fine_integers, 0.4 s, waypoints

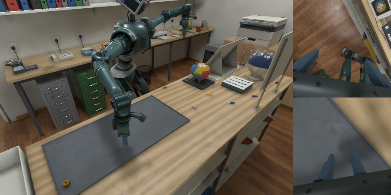R 277 -748 63, -1 0 -100, 43 -90 0, 36. L 368 331 284, 0 0 -100, 19 -98 0, 110. Base. Camera 545 -1214 642, -27 79 -56, 95 32 -2
27700,-74843,6269,-30610,-6974,87,3575,36770,33113,28373,31274,2984,38,11000,0,0,0

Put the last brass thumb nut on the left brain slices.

27277,-76873,4939,-30602,-7395,79,3575,36789,33112,28405,31275,2985,34,11000,-4,-1,0
